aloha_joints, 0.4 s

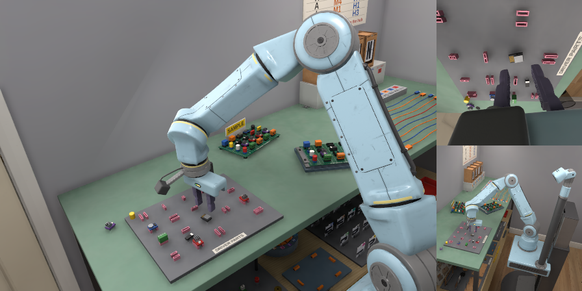R joints 13 31 44 109 -44 60 105, 498 150 65, 1 -1 -100, -97 -24 0, 31. Torso joints 437. Base. Camera -110 469 577, 75 -47 -47, -57 -82 -8
[0.234, 0.533, 0.775, 1.907, -0.771, 1.048, 1.840, 0.43, 0.437, 0.000, 0.000, 0.000]

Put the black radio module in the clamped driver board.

[0.228, 0.556, 0.761, 1.919, -0.774, 1.015, 1.857, 0.43, 0.437, 0.000, 0.000, 0.000]
